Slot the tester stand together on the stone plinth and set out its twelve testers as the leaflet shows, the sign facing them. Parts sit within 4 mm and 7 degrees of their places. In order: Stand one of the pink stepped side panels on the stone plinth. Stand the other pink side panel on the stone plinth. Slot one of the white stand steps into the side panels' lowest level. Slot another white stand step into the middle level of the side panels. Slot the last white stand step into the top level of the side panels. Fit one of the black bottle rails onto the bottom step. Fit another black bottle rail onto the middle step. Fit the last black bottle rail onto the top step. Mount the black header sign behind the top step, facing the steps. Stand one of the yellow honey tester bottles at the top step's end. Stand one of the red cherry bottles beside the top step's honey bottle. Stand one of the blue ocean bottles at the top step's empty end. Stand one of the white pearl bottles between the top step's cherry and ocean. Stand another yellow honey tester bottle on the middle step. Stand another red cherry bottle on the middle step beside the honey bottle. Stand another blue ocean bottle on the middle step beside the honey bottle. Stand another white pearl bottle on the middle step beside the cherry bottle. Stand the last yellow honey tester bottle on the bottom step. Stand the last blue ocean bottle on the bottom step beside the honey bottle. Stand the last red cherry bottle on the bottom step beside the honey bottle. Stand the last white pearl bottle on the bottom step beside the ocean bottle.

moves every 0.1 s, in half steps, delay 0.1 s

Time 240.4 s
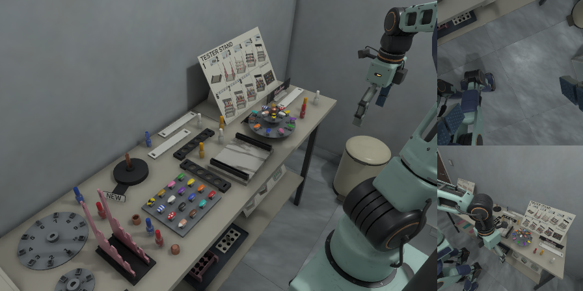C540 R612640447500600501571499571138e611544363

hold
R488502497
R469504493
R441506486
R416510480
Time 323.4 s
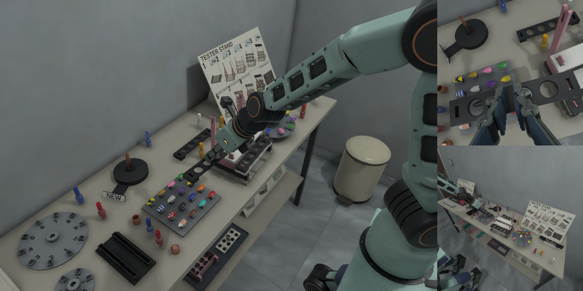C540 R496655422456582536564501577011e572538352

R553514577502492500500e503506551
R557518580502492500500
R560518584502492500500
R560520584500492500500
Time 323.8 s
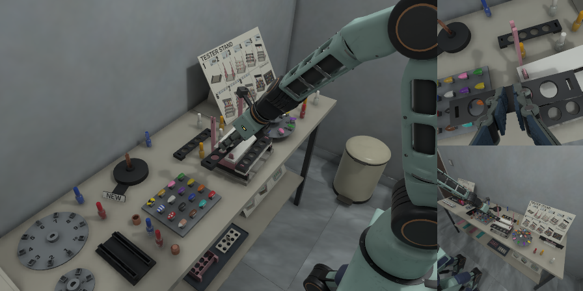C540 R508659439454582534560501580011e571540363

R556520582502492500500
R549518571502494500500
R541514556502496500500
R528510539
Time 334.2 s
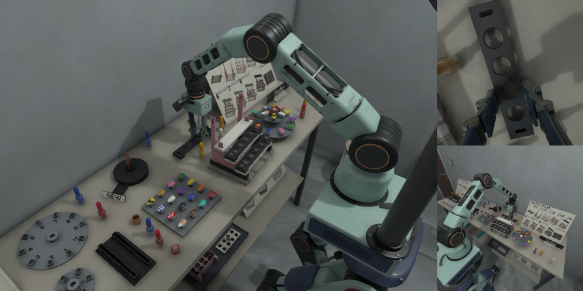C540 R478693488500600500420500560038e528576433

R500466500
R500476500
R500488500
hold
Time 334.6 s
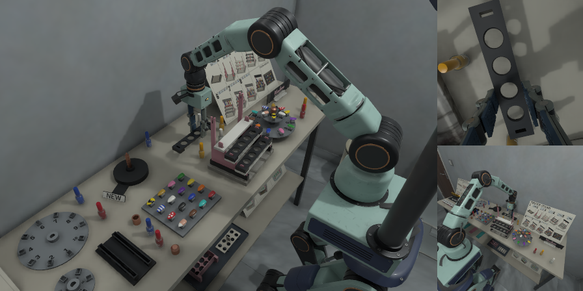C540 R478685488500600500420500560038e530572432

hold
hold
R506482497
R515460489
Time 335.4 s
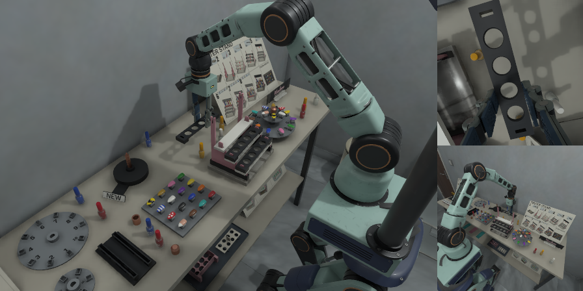C540 R485666483499600501419499559038e539559424

R537400473498498498500
R535400473498496498500
R537402473
R543404470500498500500
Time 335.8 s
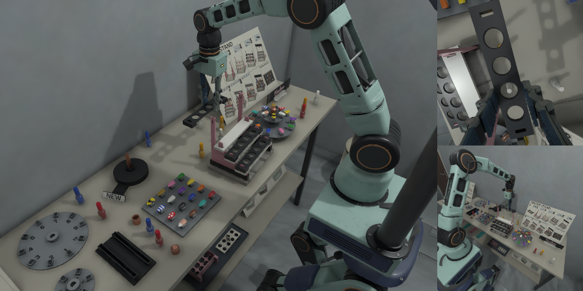C540 R493644478499600501418499558038e551548417

R560424466
R576448459
R586484458498498498500
R586518462
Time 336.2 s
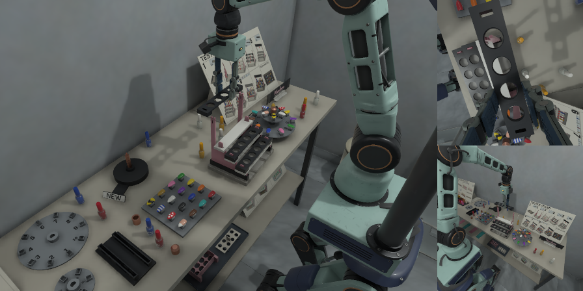C540 R509633469499600501418499557038e568539408

R562558480
R538586502498498498500
R515594515500496498500
R504584516e458514520
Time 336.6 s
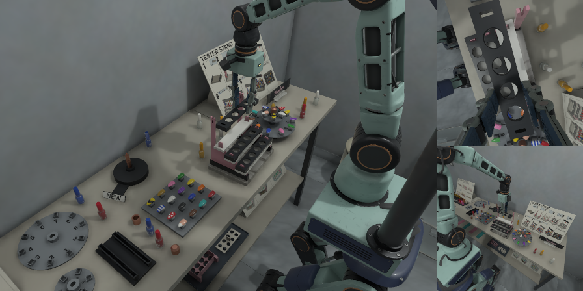C540 R518649468500600500417500555038e569539409

R501560512e464512515
R499536508e479510510
R499516506500498502500
R500504502
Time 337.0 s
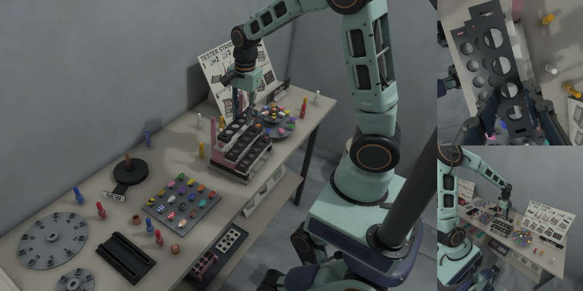C540 R518659470500600500416500554038e563541412

R500500500500500500500
hold
hold
R490500503
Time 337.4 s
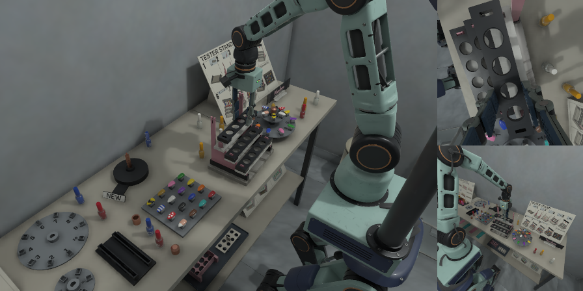C540 R518659470500600500416500555038e563541412

R481502506502500500500
R485508505
R494512501
R500514500
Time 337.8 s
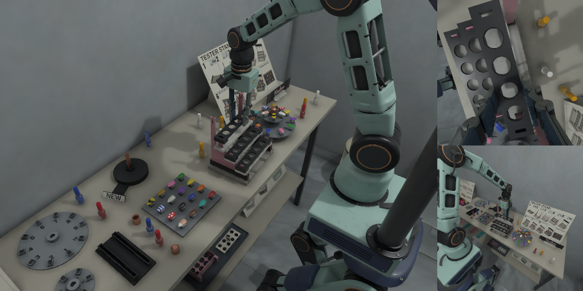C540 R515660471500600501416499554038e561542413

R500516500
R500520500
R500524502
R500522502
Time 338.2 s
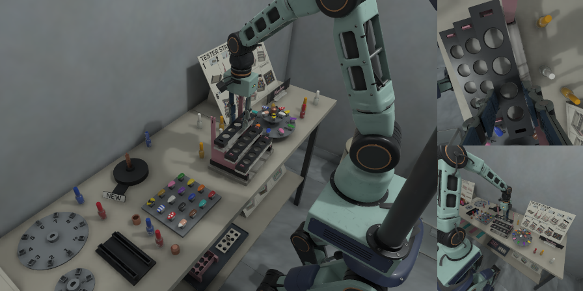C540 R515665472500600501416499555038e559543414

R500516500
R500508498
hold
R500502500500502500500
hold
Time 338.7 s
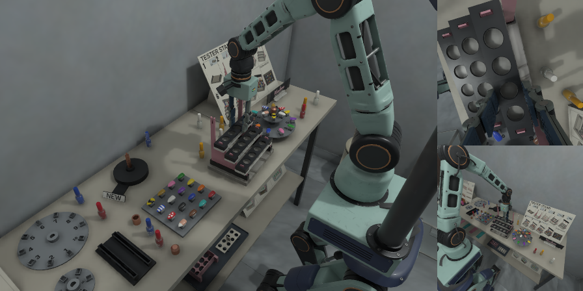C540 R515667471499600501416499554038e558544415

hold
R500500500502500500512
hold
hold
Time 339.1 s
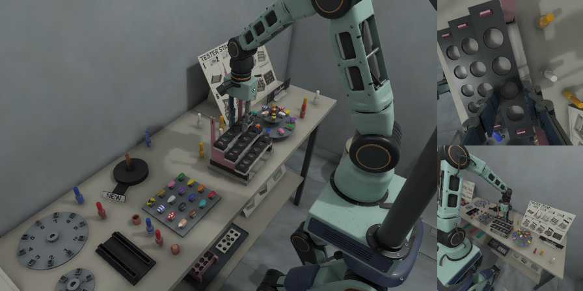C540 R515667471499600501416499555041e558544415

hold
R500498500
R502482500
R508464501
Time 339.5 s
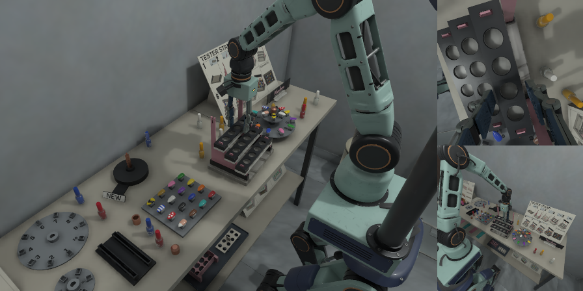C540 R515666471499600501416499555050e559543414

R531454507
R559452514
R578456526
R583466538500502498475
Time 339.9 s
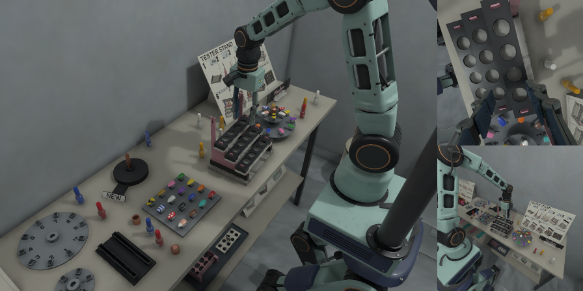C540 R524656474499600502416498555050e569539411

R571486559505504494500
R557506580509504491500
R541520592511504489500
R537526598511504491500e453526546
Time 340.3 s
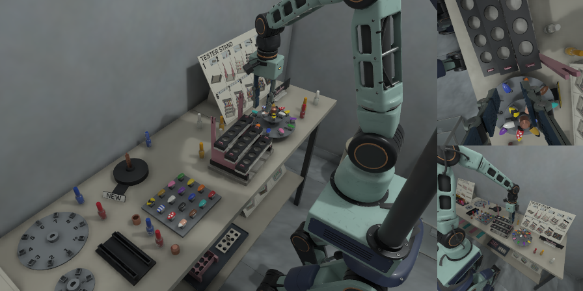C540 R538654488503600506418499557025e568541417

R535530598511504491500e455530548
R533530596513504491500e461534552
R533528596513504491500
R531528595513504493500
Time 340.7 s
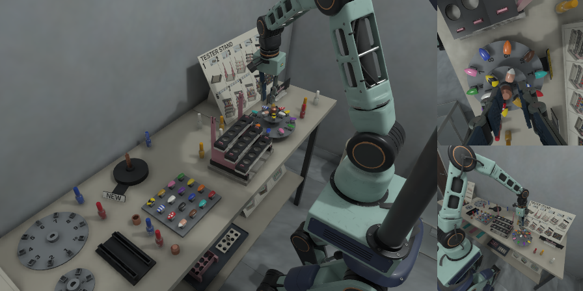C540 R546661509510599513419500559025e559548428

R531528597511504493500
R531528595509504495500
R533530598506502497500
R533530596
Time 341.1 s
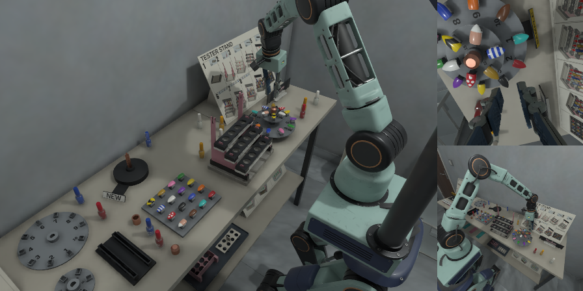C540 R553667530515597518421501562025e555559443

R531528593
R533528596e507564569
R533530598504500500500
R531528593
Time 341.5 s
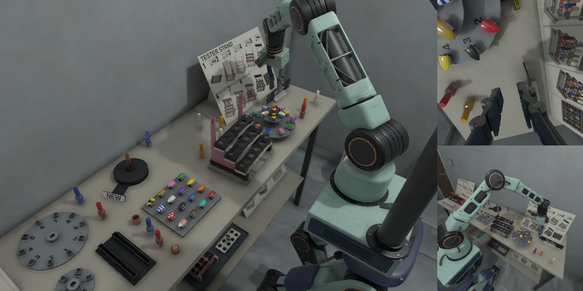C540 R560673551516597519421501562025e557573459

R528524585
R525522573
R517516554
R511510535
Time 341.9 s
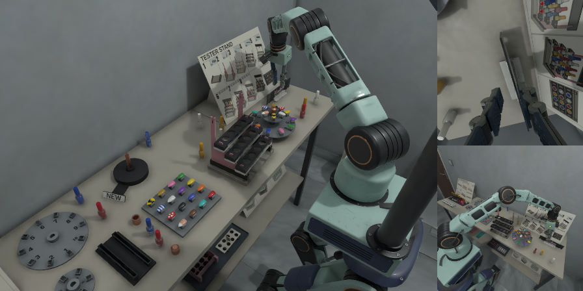C540 R566678567516597520421500562025e562585469

R504504516
hold
R498498500502500498500
R498498500
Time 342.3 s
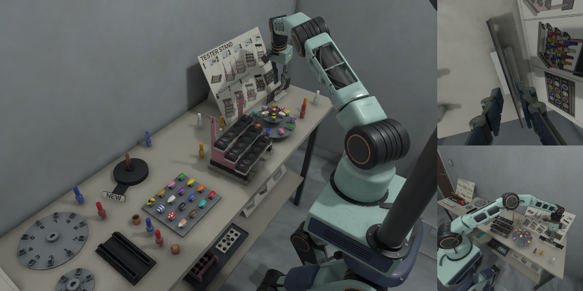C540 R567679572516597520421500562025e564590472

hold
R502504500
R504514502500500502500
R505526507
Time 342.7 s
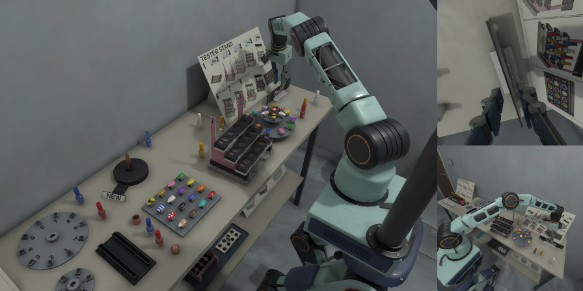C540 R567679572516596521421500562025e563590472

R507536509
R505538509
R503530506
R504520504
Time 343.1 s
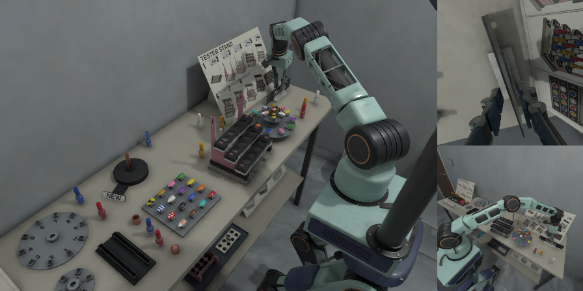C540 R569687573516597521421500562025e565596475

hold
hold
R500500500500500500474
hold
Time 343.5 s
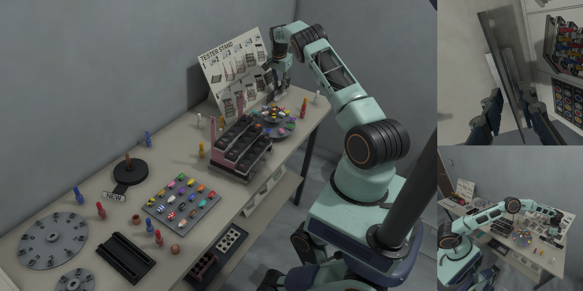C540 R569689574516597521421499562025e565597475

hold
hold
hold
hold
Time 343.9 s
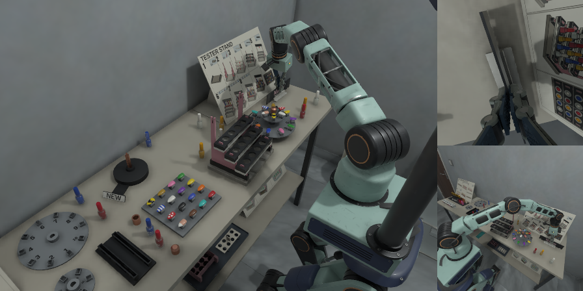C540 R569689574516597521421500562002e565597475

R500498500
R500488500
R500476500
R500464500
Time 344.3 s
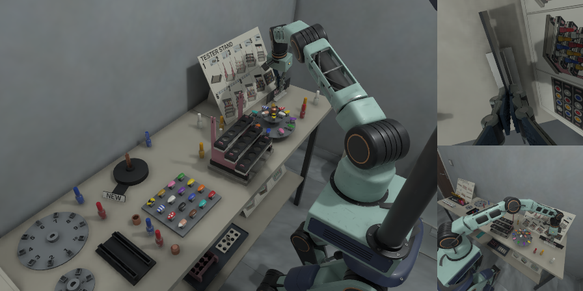C540 R569688574516597521421500562001e565596475

R500460500
R500466500
R500476500
R500488500
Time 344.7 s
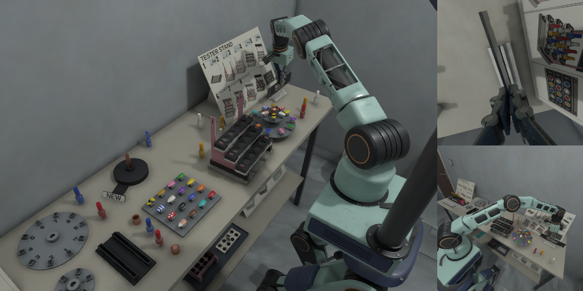C540 R569680574516597521421499562001e566592474

hold
R500500500
hold
R498498498
R489490487
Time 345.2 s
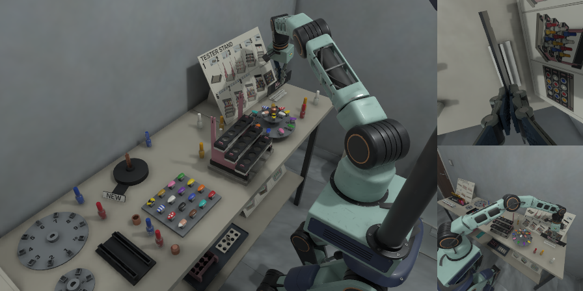C540 R569679574516597521421500562001e566592474

R479480470
R465464448e466438457
R452452433e459428442
R447446427
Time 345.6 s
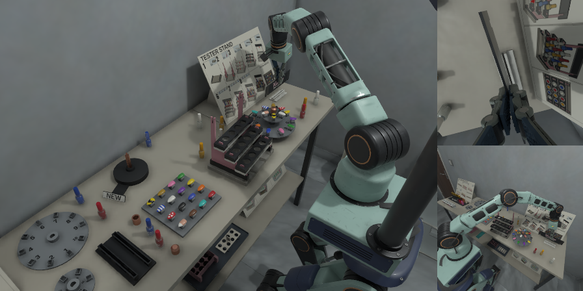C540 R563673566515596521421499562001e560580465

R447448425
R449448425
R449448425
R447448425
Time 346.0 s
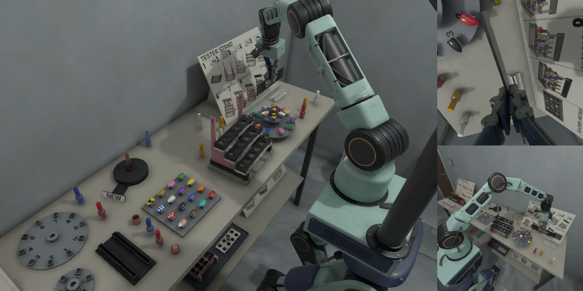C540 R553663551515596522421499562001e555568454

R447448425498498500500
R447448425e488458435
R447448427
R447450427
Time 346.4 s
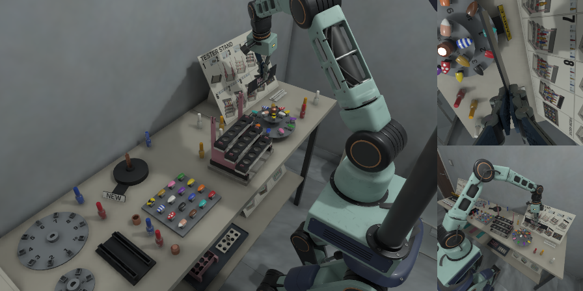C540 R540651532515596522421499561001e553555435

R447448425
R447450423
R447454423498498500500
R447456421
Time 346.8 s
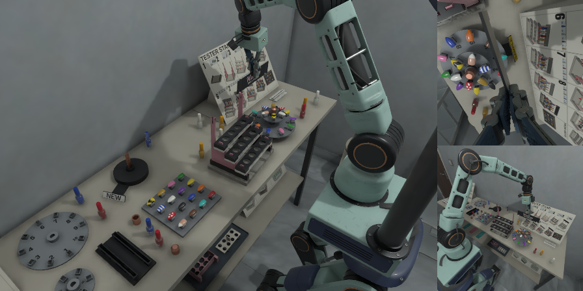C540 R529640516515597521421499561001e555548423

R448458419498496498500
R450468415
R450478411498496500500
R453488407498494500500e513482453
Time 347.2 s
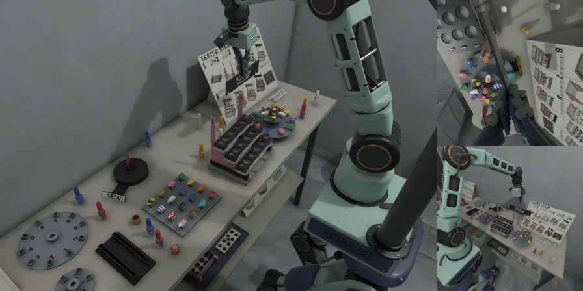C540 R517632497515596522419500559001e558543412

R459498408500494500500
R462504414500496500500
R469506427498496500500
R475506445
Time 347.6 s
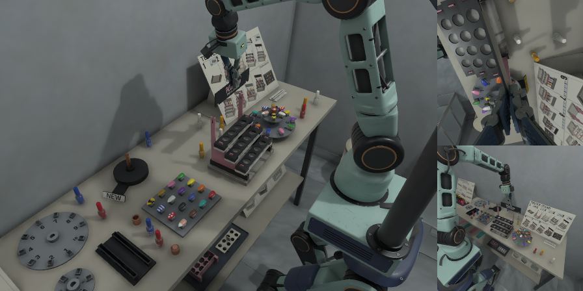C540 R510631480514596523417499556001e561541405

R483504464498498500500
R494500483
hold
hold
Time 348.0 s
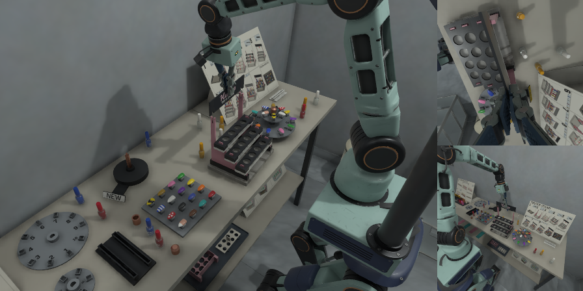C540 R506632471514597522416500554001e562540403

hold
R502510500502500500500
R502516498
R500518498
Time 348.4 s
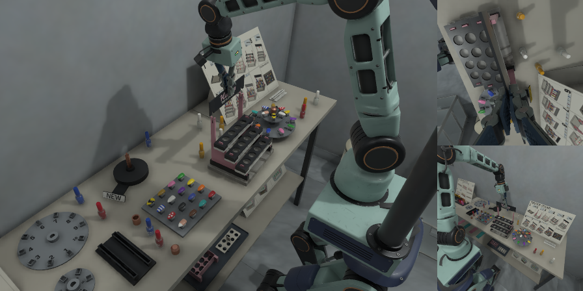C540 R506633471514596522416500554001e562540403

R500516500
R500520500
R500522500
R500526500
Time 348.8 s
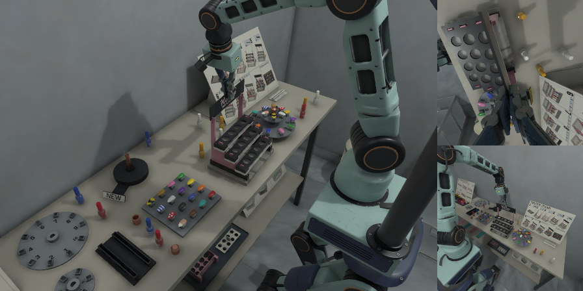C540 R506637471514596522416500554001e561541403

R500530500
R500526500
R500516500
R502508500
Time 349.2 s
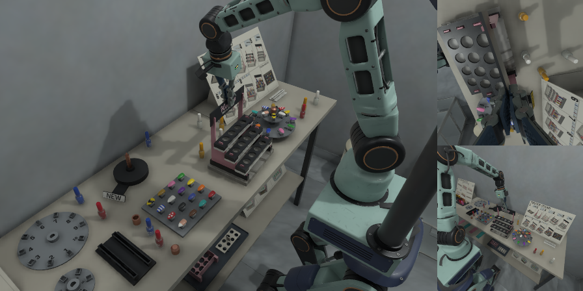C540 R506642471514596522416500554001e559541404

hold
R500502500
hold
R500502500502500500514
hold
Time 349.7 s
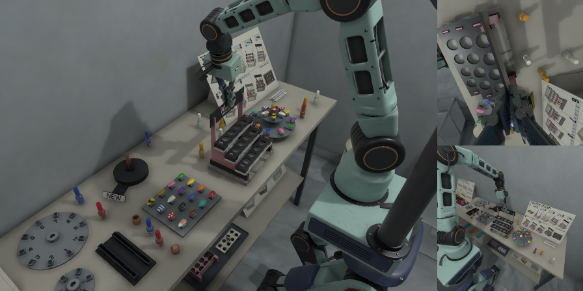C540 R506643471513597522416499554001e559541404

hold
hold
R500496500
R496482496
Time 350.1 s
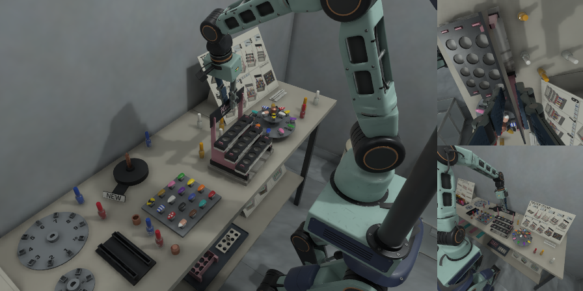C540 R506644471513596523416499554020e559541404

R491466493
R477454492498498500500
R458452494494498501513
R440472496489498505500
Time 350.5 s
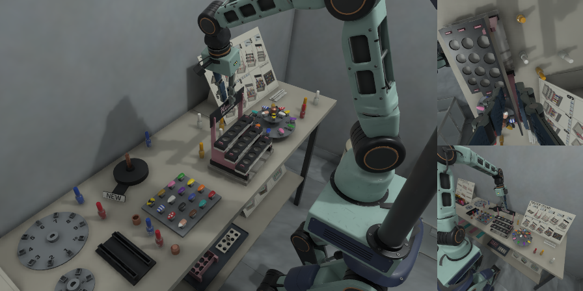C540 R503635470513597522415499553020e559541404

R432502499487496507500
R440542502485494509500
R454576502483492510500e457528526
R470592499479490514500e465528533
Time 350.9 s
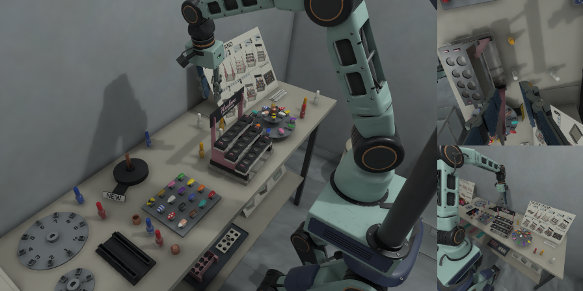C540 R490639470508599512414500551033e549547409

R480598496474490516500
R486598495472490515500
R488596495473490513500
R490588495475490514500
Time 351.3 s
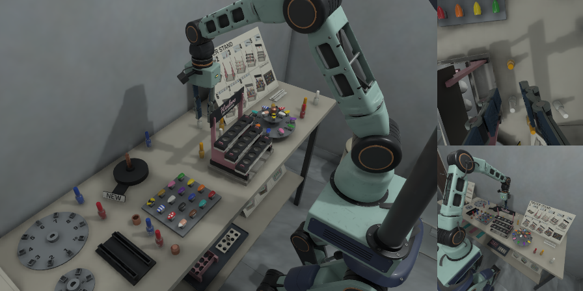C540 R485657469499600496411501545033e544552417

R492572495481492512500
R494552495485494509500
R494532497491496505500
R498514500496498504500
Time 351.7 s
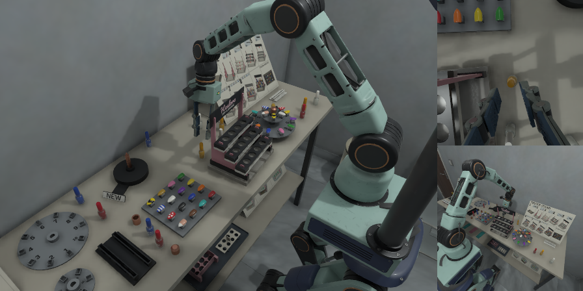C540 R483674468492597479408501539033e540560429

R500504498
hold
hold
R498512498
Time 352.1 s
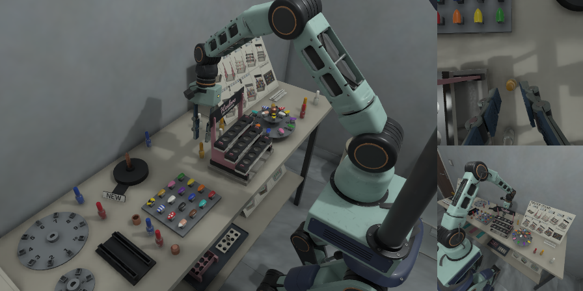C540 R483676468491597478407500538033e541560430

R499526494
R497534492
R497534492
R497528494
